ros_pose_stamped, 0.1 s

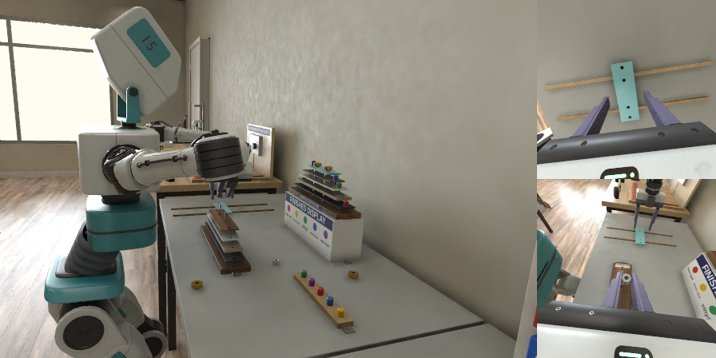R 359 -39 186, 10 76 -65, 99 -13 0, 21. L 483 372 67, 1 1 -100, 100 -9 1, 79. Base. Camera -3 -1174 477, 41 89 -20, 91 -41 4
right_pose: {position: {x: 0.3593, y: -0.0391, z: 0.1863}, orientation: {x: -0.682, y: -0.598, z: -0.316, w: 0.278}}
right_gripper: {position: 0.0206}
left_pose: {position: {x: 0.4827, y: 0.3718, z: 0.0667}, orientation: {x: 0.739, y: 0.673, z: 0.006, w: 0.001}}
left_gripper: {position: 0.0792}
base: {forward: 0.0000, left: 0.0000, turn_left: 0.000}

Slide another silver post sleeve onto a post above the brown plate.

right_pose: {position: {x: 0.3510, y: -0.0278, z: 0.1753}, orientation: {x: -0.671, y: -0.610, z: -0.312, w: 0.283}}
right_gripper: {position: 0.0000}
left_pose: {position: {x: 0.4827, y: 0.3715, z: 0.0666}, orientation: {x: 0.739, y: 0.673, z: 0.005, w: 0.002}}
base: {forward: 0.0001, left: 0.0000, turn_left: 0.000}
